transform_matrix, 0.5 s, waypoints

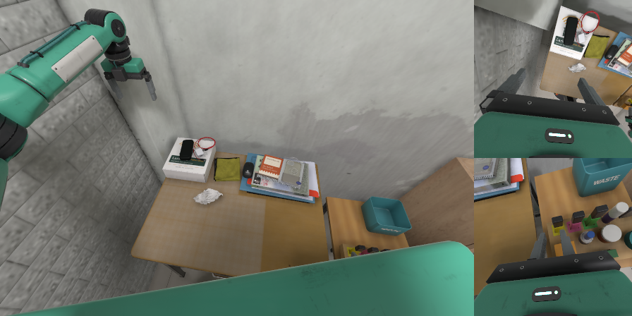R 229 -462 112, 63 -24 -74, -35 -94 0, 29. L 772 246 474, 1 1 -100, -20 -98 -1, 110. Base. Head -8 50. Camera 130 -13 859, 63 -9 -77, -15 -99 0
right matrix: 0.691 -0.353 0.631 0.229 -0.260 -0.936 -0.238 -0.462 0.675 0.001 -0.738 0.112; gripper: 0.029
left matrix: 0.979 -0.202 0.006 0.772 -0.202 -0.979 0.011 0.246 0.004 -0.012 -1.000 0.474; gripper: 0.110
base: 0.000 0.000 0.000
head: -0.146 0.880

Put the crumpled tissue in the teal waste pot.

right matrix: 0.692 -0.584 0.424 0.292 -0.500 -0.812 -0.302 -0.334 0.520 -0.003 -0.854 0.116; gripper: 0.056
left matrix: 0.979 -0.203 0.006 0.773 -0.203 -0.979 0.010 0.246 0.004 -0.011 -1.000 0.474
